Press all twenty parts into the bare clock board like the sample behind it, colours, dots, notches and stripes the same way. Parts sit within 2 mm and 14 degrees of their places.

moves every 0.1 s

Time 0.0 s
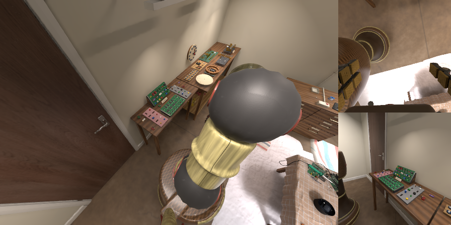C554 R574658350500600500578500563132e528533275

R500498498
B500498500
B502493502
R501499499 B504486504
B505479505
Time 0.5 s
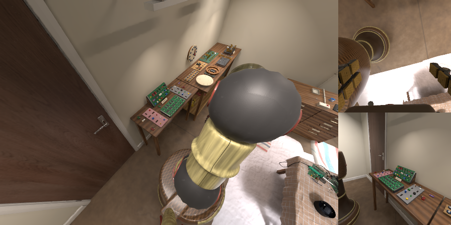C554 R575657351500600500578500563132e528533276

B507472507
B509465509
B510459510
B512453511
B513448513
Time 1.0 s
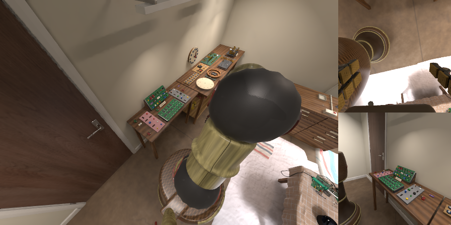C554 R575658350500600500578500563132e527533274

B515443514
B516439515
B517435516
B517432517
B518430517
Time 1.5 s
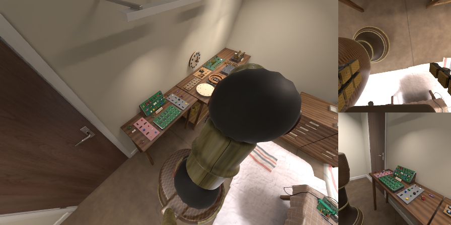C554 R575658350500600500578500563132e526533273

B518429517
R500499499 B519428518
B519428518
B518429517
B518431517
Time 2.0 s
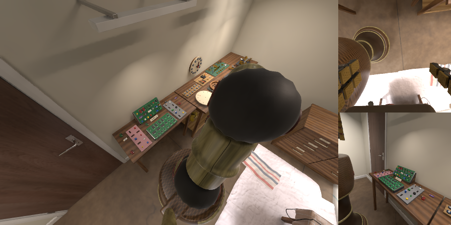C554 R574658350500600500578501563132e528534275

B518433517
B517435516
B515438515
B514443514
B513448513
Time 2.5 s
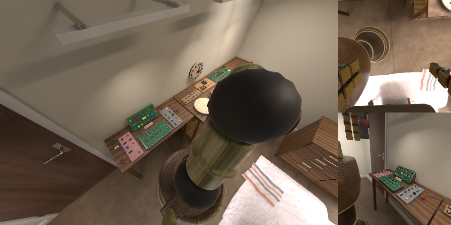C554 R574658350500600499578501563132e526534272

B512453511
B511459510
B509466509
B507472507
B505479505
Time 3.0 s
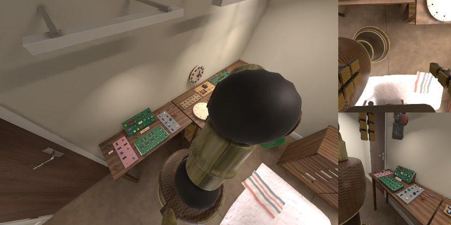C554 R574658349500600499578501563132e526534273

B503486503
B502493502
hold
hold
hold
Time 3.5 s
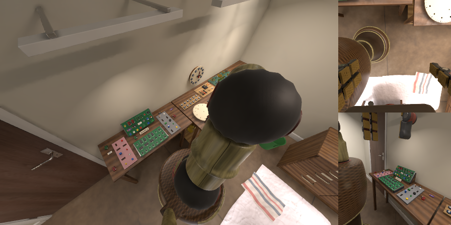C554 R574658350500600500578500563132e528533275

hold
hold
R500502499
R500507498e500509499
R500515498e499518499
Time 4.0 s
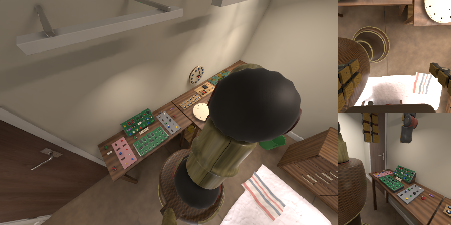C554 R574658350500600500578500563132e528534276

R500522497e500523500
R500525498e501522502
R500524498e501521502
R500521499e500521500
R500518499e499521499
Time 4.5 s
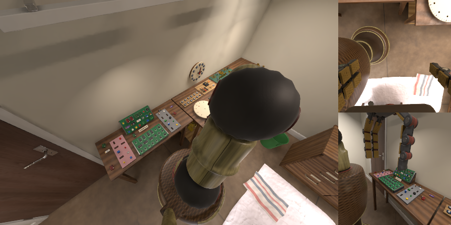C554 R574660350500600500578501563132e529533276

R500518498e499521499
R500518498e500521499
R500518498e500521499
R500515498e499520498
R500507499e498514497
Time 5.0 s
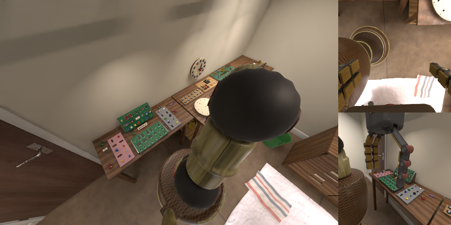C554 R574659350500600499578501563132e528533276

hold
R500498499
hold
R500500498
R500499498500500500460
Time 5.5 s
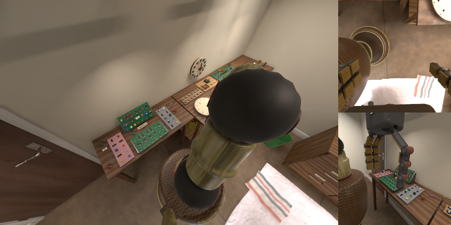C554 R574658350500600500578501563132e528534275

R495499502500500500460
R487499508500500500460
R476499516
R466499524
R460498529501500501460
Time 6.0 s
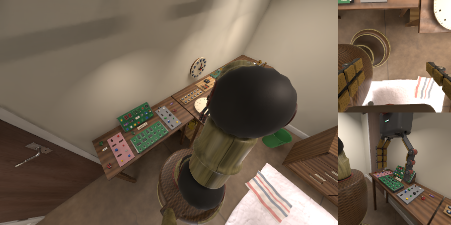C554 R563658358500600499578500562119e528534277

R457498531501500501460
R457499530501500501460
R457500530501500501460
R459502528501500501460
R462507527501500501460
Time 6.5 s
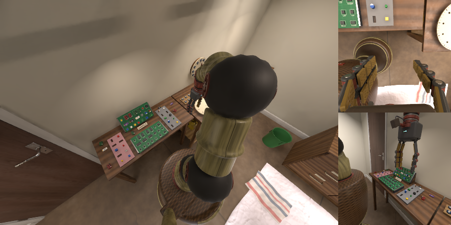C554 R542659374501600499578500562073e528534286

R466514524501500501465
R469520521
R472528519
R475535517
R479542514
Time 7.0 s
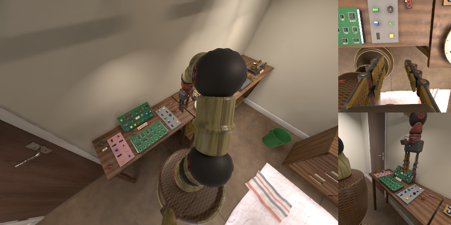C554 R527673385501600499578500562043e526539302

R482546511
R486549509
R490551507
R493552504
R495552503
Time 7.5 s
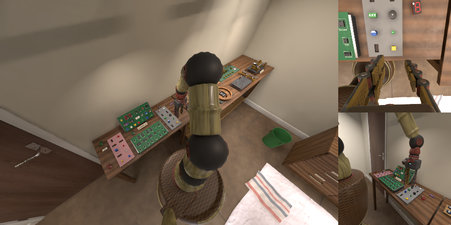C554 R521700390500600499578500562043e524550321

R497548501
R498542500
R499531499
R500522498
R501511499
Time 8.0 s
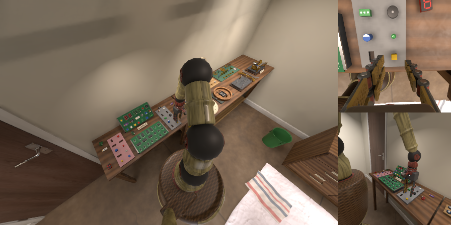C554 R520718390500600499578500562043e523561333

hold
R500499498
hold
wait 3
R500497498
hold
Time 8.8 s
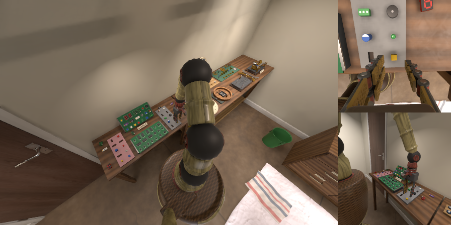C554 R520719390500600500578500562043e523561334

hold
hold
R500502499500500500486
R500506499
R499510498
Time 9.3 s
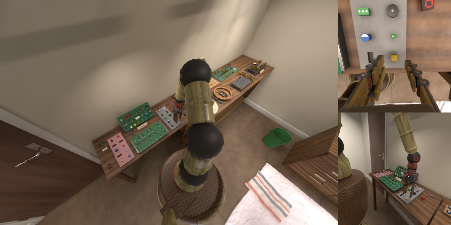C554 R520721390500600500578500562043e523562335

R499513498
R499514499501500500500
R499514499
R500512499
R500510499
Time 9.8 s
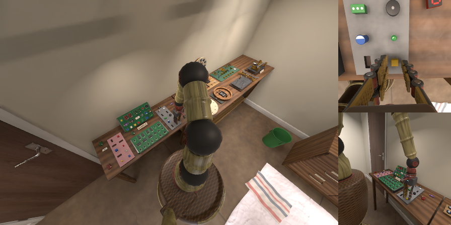C554 R520728390500600500578500562029e522567339

R500507499
R500505498
hold
hold
R500499499
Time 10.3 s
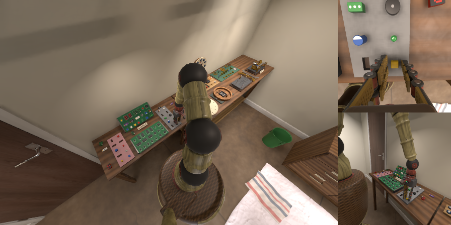C554 R520731390500600500578500562029e522569340

hold
hold
hold
R500498499500500500480
hold
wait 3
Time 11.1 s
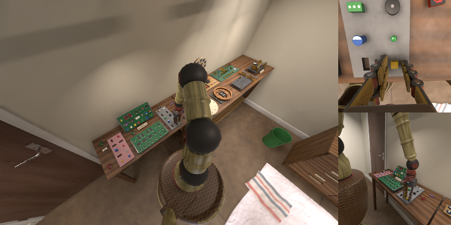C554 R520731390500600500578500562027e522569341

hold
hold
hold
hold
hold
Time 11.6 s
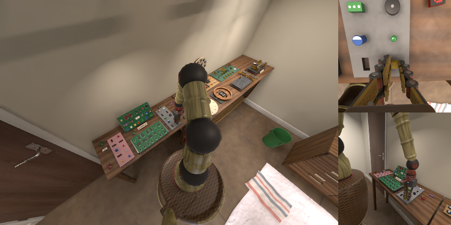C554 R520731390500600500578500562015e522569341

hold
hold
hold
hold
R500493498
R499487498
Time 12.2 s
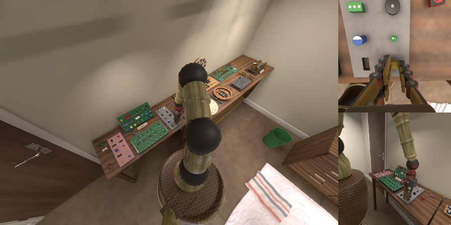C554 R520730390500600500578500562015e522569340

R497479497
R494474493
R486471487
R477473479
R468481472
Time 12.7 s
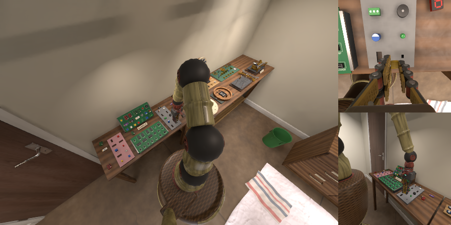C554 R514718385500600501578499562015e519560330

R463489467
R460495465
R460498466
R460499465
R460499464499501501500
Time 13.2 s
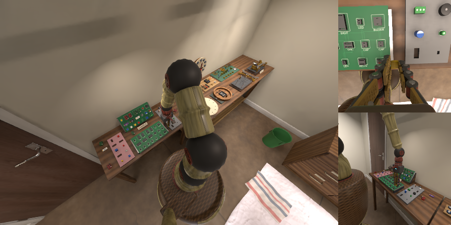C554 R494715368501600501578499562015e509555320

R460499465
R460500465
R460499465
R460499465
R460499465
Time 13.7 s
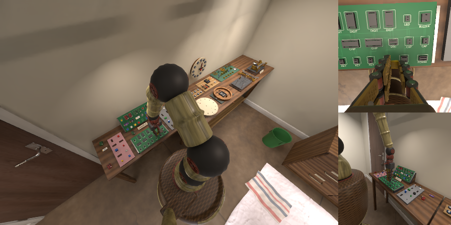C554 R473715351501600501579498561015e499553311

R461500466
R465502470
R471504475
R482507483
R491508491
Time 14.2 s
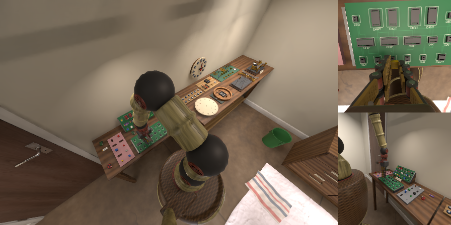C554 R457717337501600500579499562015e490554306

R497506496
hold
R501499500500500501500
hold
hold
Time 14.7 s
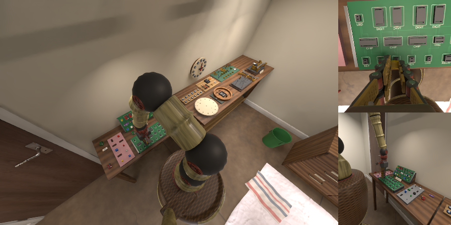C554 R456719336500600500579500561015e489555306

hold
hold
R502498501
hold
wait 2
R502501500
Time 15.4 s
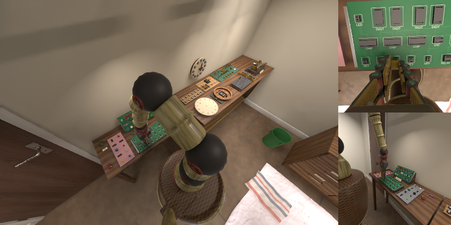C554 R456719337500600500579500561015e489555306

R503504500
R504506500500501500500
R504506500
R503505500
R502505500
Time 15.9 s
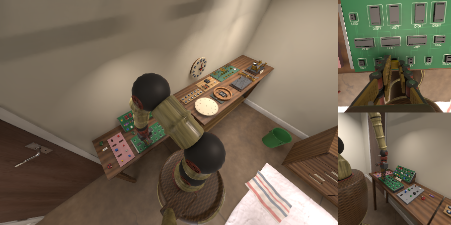C554 R457722337500600500579500561015e487557308

R501504499
R501504499
R501505500
R501508500
R501510500
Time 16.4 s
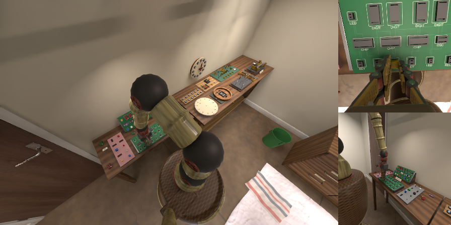C554 R456725337500600500579500561015e485559310

R501512500
hold
hold
R502505500
R502502500
R502501500
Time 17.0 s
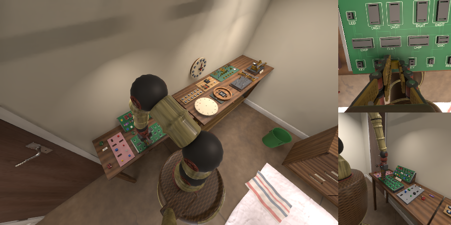C554 R456725337500600500579500561015e485560310

R501500500
hold
hold
R502498500
hold
hold
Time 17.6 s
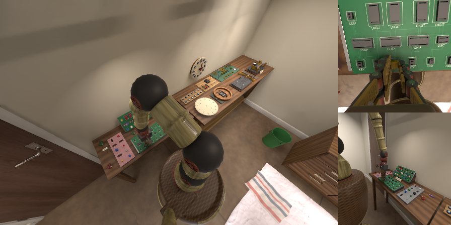C554 R457725336500600500579500561015e486559309

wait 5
R502498500500500500510
R502498500500500500507
hold
hold
hold
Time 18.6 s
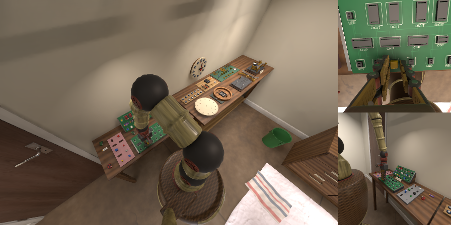C554 R457725336500600500579500561022e486559309

hold
hold
hold
R501494500
R500489499501501500500
R492484495501504500500
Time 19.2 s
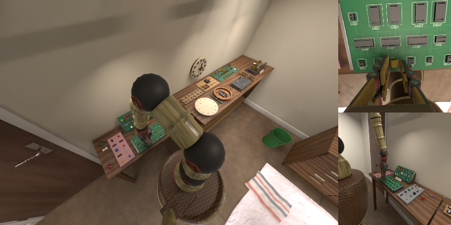C554 R456722336500600501580499560022e487558308

R483483489500509500526
R470487481500516500500
R459492475500522501500
R454496471499526501500
R452498470499528501500
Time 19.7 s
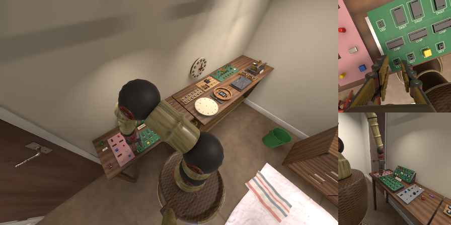C554 R437718325501600501596499528029e481556300

R453499470499531501500
R453499470499533501500
R453498470499533501500
R453498470499533501500
R453498470499533502500
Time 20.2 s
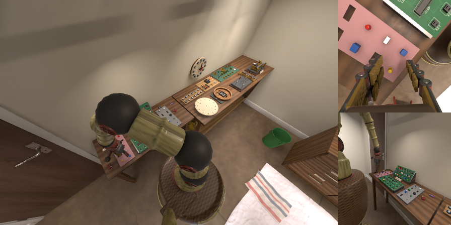C554 R415718312501600501597499476048e468561292

R453499470499532502500
R453501471500530501500
R456505473500527501500
R463511477499522501500
R473516482499517502500
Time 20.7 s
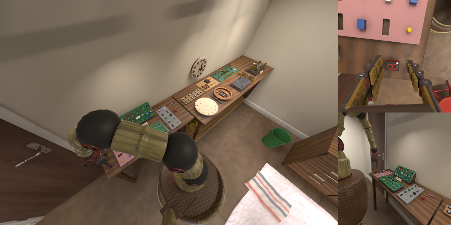C554 R390722297501600500571499429048e455569285

R485518490500511502500
R494515496500507501500
R500508499
hold
hold
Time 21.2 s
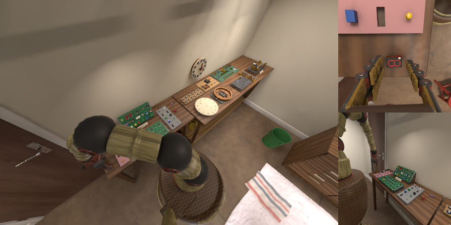C554 R387728295501600501564500423048e450575284

R501498500500500501500
R501498500
R501500501
R501502501
R500505501
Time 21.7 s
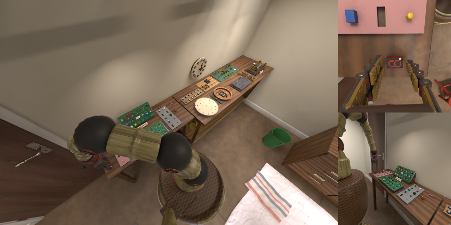C554 R386729295500600500564500423048e449575284

R500507500
R501508500
R502506499
R502503500
R502501500
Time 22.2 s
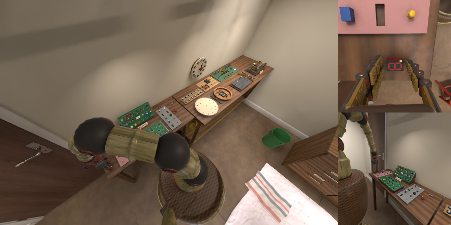C554 R387732295500600501564500423048e448578285

R501500500
hold
hold
R502498500500500500479
hold
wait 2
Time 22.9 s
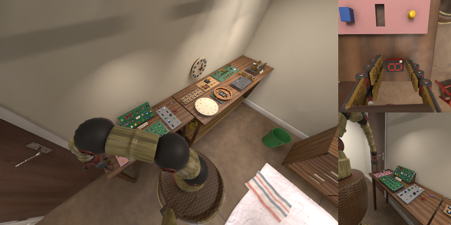C554 R387733295500600500564500423048e447578285

hold
hold
hold
hold
hold
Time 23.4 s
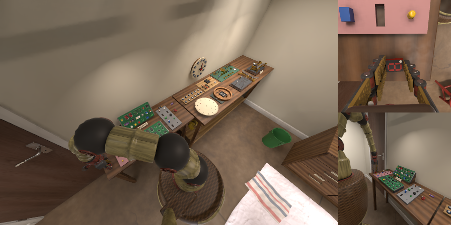C554 R387733295500600500564500423035e447578285

hold
hold
hold
R501498500500500500490
hold
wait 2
